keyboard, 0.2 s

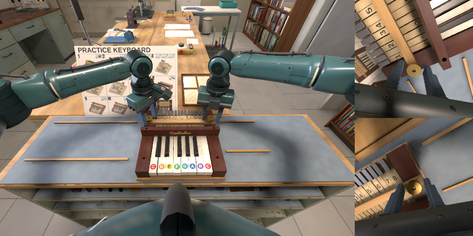R 125 395 400, 1 100 0, 97 -1 -24, 40. L -104 393 397, 1 100 0, -63 1 -78, 40. Base. Head 0 45. Camera 488, 0 70 71, 100 0 0

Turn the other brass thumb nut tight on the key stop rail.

R> q25 L> q25
